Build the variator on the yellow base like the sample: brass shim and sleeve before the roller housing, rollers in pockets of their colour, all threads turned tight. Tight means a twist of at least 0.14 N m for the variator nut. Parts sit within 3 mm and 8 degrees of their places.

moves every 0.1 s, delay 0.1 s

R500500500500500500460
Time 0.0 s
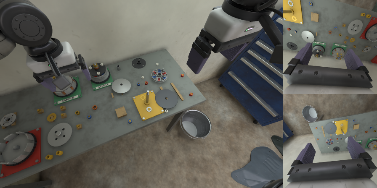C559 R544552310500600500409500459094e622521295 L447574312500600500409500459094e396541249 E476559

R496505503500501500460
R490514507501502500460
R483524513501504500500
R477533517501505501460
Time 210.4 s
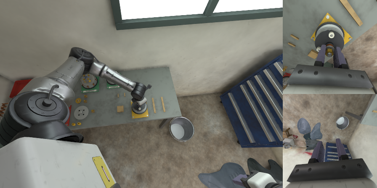C565 R584618221500600501456499590035e601558142 L498696324500600500567500426025e429611344 E554565

L500501500500447500500
L500501500500447500500e496507495
L500500500500447500500
L500499500500447500500
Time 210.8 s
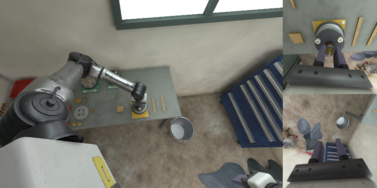C565 R584618221500600501456499590035e601559142 L498696324500600500600500497025e426615341 E554565

L500500500500447500500
L500501500500447500500
L500500500500447500500
L500500500500448500500
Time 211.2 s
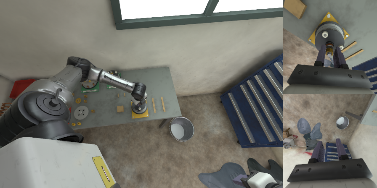C565 R584618221500600501456499590035e601558142 L498696324500600500571500570025e423619338 E554565

L500500500500447500500
L500500500500447500500
L500500499500447500500
L500501500501447500500
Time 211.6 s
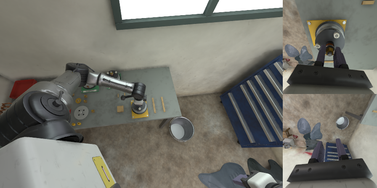C565 R584618221500600501456499590035e601558142 L498696324500600499499501600025e421624333 E554565

L500501500500447500500
L500500500500448500500
L500500500500448500500
L500500500500447500500
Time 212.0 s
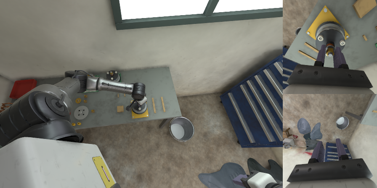C565 R584618221500600501456499590035e601558142 L498696324500600500427500568025e419630326 E554565

L500500500500447500500
L500500500501447500500
L500500500501447500500e499516477
L500500499500447500500
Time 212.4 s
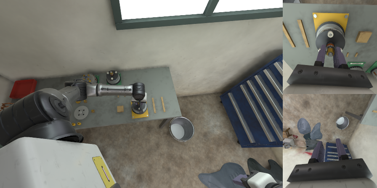C565 R584618221500600501456499590035e601558142 L498696324500600500400500495025e417638317 E554565

L500500500500451500500
L500501500500470500500
hold
L500499501501499500500
